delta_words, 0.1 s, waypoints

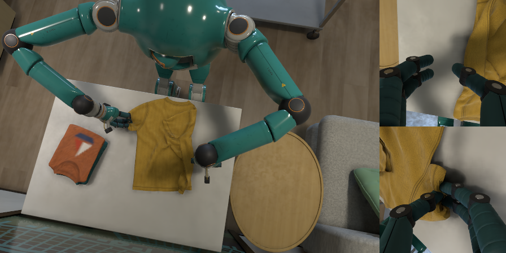R -278 1152 266, 51 86 -8, -83 47 -30, 0, tips 0 -8 146, 12 3 147, -12 5 147. L 59 1071 85, 6 100 -1, -100 6 4, 26, tips 0 22 145, 12 -21 147, -12 -21 147. Base. Camera 1179, -1 98 21, 100 1 0

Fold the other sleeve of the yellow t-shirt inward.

R right 0 open 1t500531479i500474484m500476486 L right 32 near 40 tipaway 1 cw 2 tipleft 3 open 1t500499500i500500500m500500500 B501500500
